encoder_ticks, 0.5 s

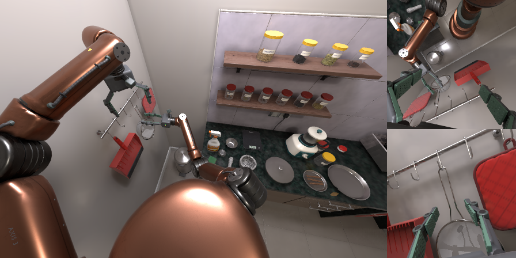R joints 34 1 24 80 81 -68 112, 761 -120 378, 58 80 14, 81 -58 -6, 70. L joints 118 27 -69 69 115 -105 72, 558 -70 660, 0 0 -100, 0 100 0, 138. Torso joints 602. Camera 45 -43 1075, 50 -35 -79, -57 -82 0
2434,2062,2321,2956,2967,1279,3327,70,3386,2350,1262,2828,3361,848,2872,138,602

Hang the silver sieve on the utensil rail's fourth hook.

2356,2108,2359,3048,3023,1205,3364,70,3386,2351,1262,2828,3361,848,2871,138,602
